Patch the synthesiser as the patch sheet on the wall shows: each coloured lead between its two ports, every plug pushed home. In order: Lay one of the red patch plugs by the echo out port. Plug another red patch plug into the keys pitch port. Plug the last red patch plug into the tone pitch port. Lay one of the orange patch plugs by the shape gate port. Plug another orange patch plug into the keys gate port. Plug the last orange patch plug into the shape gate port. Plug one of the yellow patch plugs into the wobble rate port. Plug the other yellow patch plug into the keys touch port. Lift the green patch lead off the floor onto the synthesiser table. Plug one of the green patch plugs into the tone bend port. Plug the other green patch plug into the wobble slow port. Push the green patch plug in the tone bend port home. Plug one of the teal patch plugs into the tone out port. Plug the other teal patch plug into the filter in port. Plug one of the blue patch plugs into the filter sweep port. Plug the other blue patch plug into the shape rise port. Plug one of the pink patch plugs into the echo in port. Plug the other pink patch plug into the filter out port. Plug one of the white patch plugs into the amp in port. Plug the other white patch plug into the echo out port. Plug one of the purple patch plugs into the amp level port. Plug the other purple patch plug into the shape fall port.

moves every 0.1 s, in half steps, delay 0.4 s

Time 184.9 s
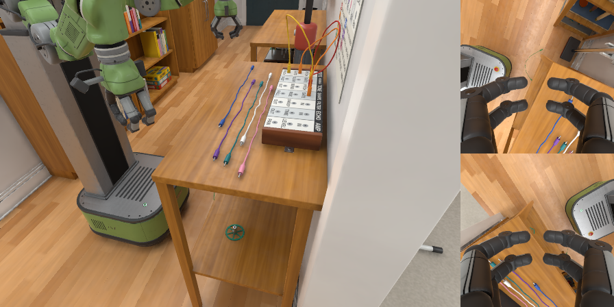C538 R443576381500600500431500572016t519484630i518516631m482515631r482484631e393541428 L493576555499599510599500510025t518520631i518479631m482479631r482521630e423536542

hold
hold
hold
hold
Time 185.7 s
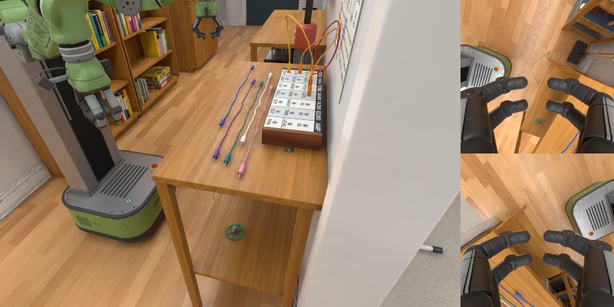C538 R426577386500600500431500572016t519484630i518516631m482515631r482484631e372542434 L476577560498599510599500510025t518520631i518479631m482479631r482521630e403536548

hold
hold
R498504500 L498504500
R496510500e500514500 L496510502e500514500
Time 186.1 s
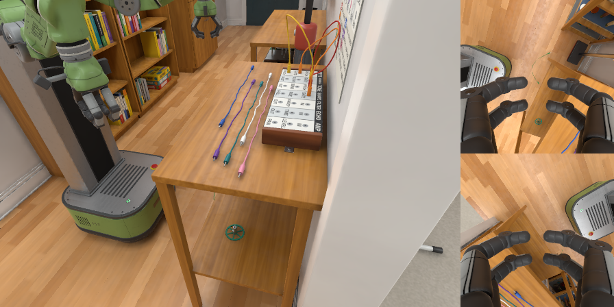C538 R425577386500600500431500572016t519484630i518516631m482515631r482484631e371542434 L475576560499599510599500510025t518520631i518479631m482479631r482521630e402536548

R496518500e500522500 L496518502e500522500
R498528502e500528500 L498526500e502528500
R500536502e500534500 L500534500e500534500
R498542500e500542500 L500542500e500540500
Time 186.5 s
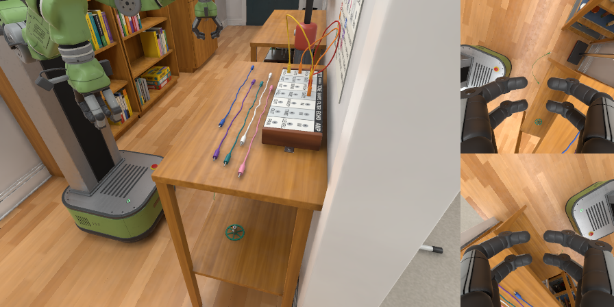C538 R425578386500600500431500572016t519484630i518516631m482515631r482484631e371542434 L475578560499599510599500510025t518520631i518479631m482479631r482521630e402537548

R498546500e500548500 L498548500e500546500
R498548500e500548500 L498548500e500548500
R498546500e500546500 L498544500e500546500
R498544502e500546500 L498544500e500546500
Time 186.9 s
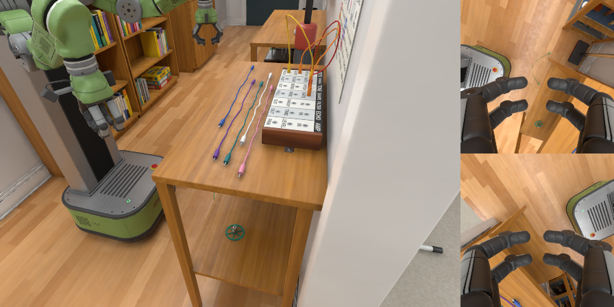C538 R425585386500600500431500572016t519484630i518516631m482515631r482484631e371548434 L475584560499599510599500510025t518520631i518479631m482479631r482521630e402543548

R498542502e502544500 L498542500e502544500
R498540500e502542500 L498542502e502542500
R498540500e502542500 L498542502e502542500
R498542500e502544500 L498542500e500544500
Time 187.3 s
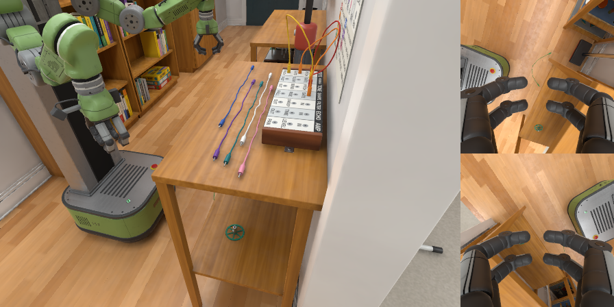C538 R425595386500600500431500572016t519484630i518516631m482515631r482484631e371558434 L475595560499599510599500510025t518520631i518479631m482479631r482521630e402553548

R500544500e502544500 L500542500e502544500
R500542500e502542500 L500540500e502542500
R498542502e500542500 L498542500e500542500
R498540502e500542500 L498542500e500542500
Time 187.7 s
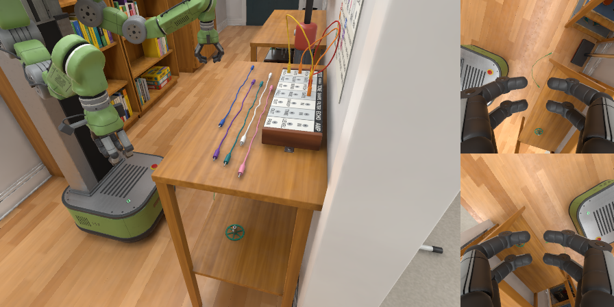C538 R425604386500600500431500572016t519484630i518516631m482515631r482484631e371568434 L475605560499599510599500510025t518520631i518479631m482479631r482521630e402562548

R498538500e502542500 L498540500e500542500
R498538500e502542498 L498540500e502542500
R498544500e500544500 L498544500e500544500
R498542500e500542500 L498540500e502542500
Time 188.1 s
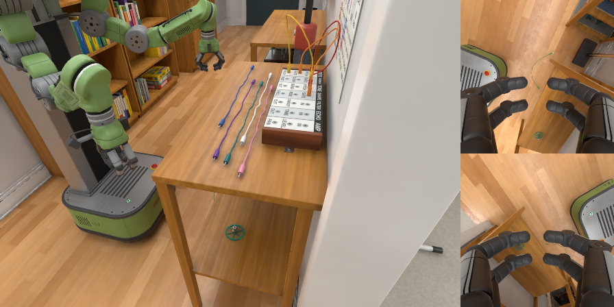C538 R425614386500600500431500572016t519484630i518516631m482515631r482484631e371577434 L475614560499599510599500510025t518520631i518479631m482479631r482521630e402572548

R500542500e502542500 L498540502e502542500
R500542500e502544500 L500542502e502542500
R498542500e500544500 L500544500e500544500
R498540500e500542500 L498542500e500544500
